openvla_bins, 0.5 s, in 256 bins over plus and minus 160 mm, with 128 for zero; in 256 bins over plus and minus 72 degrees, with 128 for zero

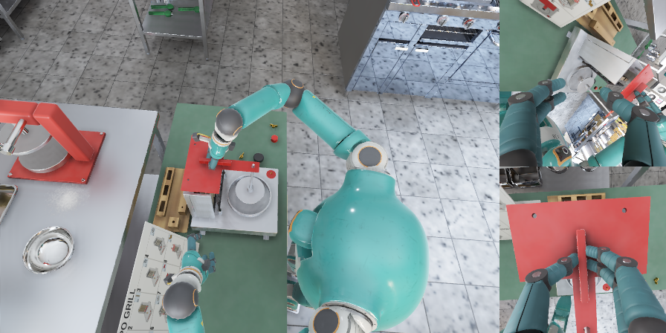R -129 -22 939, -32 41 85, 8 -89 46, 5, tips 0 -12 145, 12 10 146, -12 10 146. L -137 239 819, 4 -19 98, -38 -91 -16, 51, tips 0 34 146, 12 -33 147, -12 -33 147. Base. Camera 1174, 5 -48 -88

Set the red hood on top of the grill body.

128 131 133 128 128 128 0 128 128 128 128 128 128 128 128 128 128 128 128 128 128 128 101 128 128 128 128 128 128 128 128 128 128 128 128
